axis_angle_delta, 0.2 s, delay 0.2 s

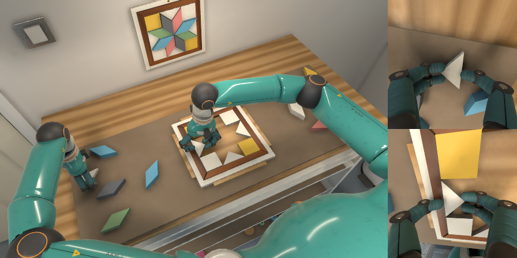R 488 112 26, -1 12 -99, 0 -99 -12, 30, tips 0 -24 129, 12 23 131, -12 22 131. L 536 475 18, -1 0 -100, 99 11 -1, 25, tips 0 22 129, 12 -20 131, -12 -20 131. Base. Camera 42 270 778, 56 -18 -81, -39 -92 -6

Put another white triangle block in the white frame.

right position: 0.2 -0.7 1.9; rotation: -0.26 0.01 0.96 1.3; gripper: 4.0; thumb: 0.0 -0.4 0.1; index: 0.0 0.5 0.0; middle: 0.0 0.5 0.0
left position: 0.1 -1.0 2.7; gripper: 1.0; thumb: 0.0 -0.7 -0.2; index: 0.0 0.5 -0.2; middle: 0.0 0.5 -0.2
base: 0.0 0.0 0.0
